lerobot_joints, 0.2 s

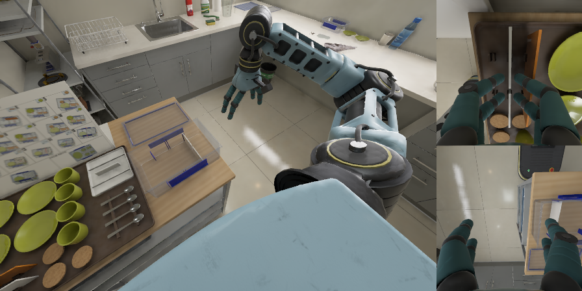R joints 62 75 -45 118 -88 109 130, 399 -330 231, 0 0 -100, 0 100 0, 112, tips 19 -66 131, 19 66 131, -19 66 131, -19 -66 131. L joints 75 101 -95 101 -91 71 1, 334 537 59, 0 0 -100, 100 1 0, 14, tips 19 15 131, 19 -15 131, -19 -15 131, -19 15 131. Torso joints 710. Base. Camera 111 -38 577, 46 -31 -83, -55 -83 0
{"right_j1.pos": 61.8, "right_j2.pos": 74.8, "right_j3.pos": -45.0, "right_j4.pos": 117.7, "right_j5.pos": -88.1, "right_j6.pos": 108.9, "right_j7.pos": 130.3, "right_grip.pos": 100, "right_thumb_x.pos": 18.6, "right_thumb_y.pos": -65.9, "right_thumb_z.pos": 131.2, "right_index_x.pos": 18.6, "right_index_y.pos": 65.7, "right_index_z.pos": 131.2, "right_middle_x.pos": -18.6, "right_middle_y.pos": 65.7, "right_middle_z.pos": 131.2, "right_ring_x.pos": -18.6, "right_ring_y.pos": -65.7, "right_ring_z.pos": 131.2, "left_j1.pos": 75.2, "left_j2.pos": 100.9, "left_j3.pos": -94.7, "left_j4.pos": 101.3, "left_j5.pos": -91.2, "left_j6.pos": 70.7, "left_j7.pos": 1.0, "left_grip.pos": 13, "left_thumb_x.pos": 18.6, "left_thumb_y.pos": 15.2, "left_thumb_z.pos": 130.9, "left_index_x.pos": 18.6, "left_index_y.pos": -15.1, "left_index_z.pos": 131.1, "left_middle_x.pos": -18.6, "left_middle_y.pos": -15.1, "left_middle_z.pos": 131.0, "left_ring_x.pos": -18.6, "left_ring_y.pos": 15.2, "left_ring_z.pos": 130.8, "t1.pos": 709.6, "forward.pos": 0.0, "left.pos": 0.0, "turn_left.pos": 0.0}

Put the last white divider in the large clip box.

{"right_j1.pos": 61.8, "right_j2.pos": 74.8, "right_j3.pos": -45.0, "right_j4.pos": 117.7, "right_j5.pos": -88.1, "right_j6.pos": 108.9, "right_j7.pos": 130.3, "right_grip.pos": 100, "right_thumb_x.pos": 18.6, "right_thumb_y.pos": -65.8, "right_thumb_z.pos": 131.2, "right_index_x.pos": 18.6, "right_index_y.pos": 65.7, "right_index_z.pos": 131.2, "right_middle_x.pos": -18.6, "right_middle_y.pos": 65.7, "right_middle_z.pos": 131.2, "right_ring_x.pos": -18.6, "right_ring_y.pos": -65.7, "right_ring_z.pos": 131.2, "left_j1.pos": 75.1, "left_j2.pos": 100.8, "left_j3.pos": -94.8, "left_j4.pos": 101.3, "left_j5.pos": -91.3, "left_j6.pos": 70.5, "left_j7.pos": 1.1, "left_grip.pos": 6, "left_thumb_x.pos": 18.6, "left_thumb_y.pos": 10.2, "left_thumb_z.pos": 130.9, "left_index_x.pos": 18.6, "left_index_y.pos": -10.1, "left_index_z.pos": 131.1, "left_middle_x.pos": -18.6, "left_middle_y.pos": -10.1, "left_middle_z.pos": 131.0, "left_ring_x.pos": -18.6, "left_ring_y.pos": 11.2, "left_ring_z.pos": 130.8, "t1.pos": 709.6, "forward.pos": 0.0, "left.pos": 0.1, "turn_left.pos": 0.0}
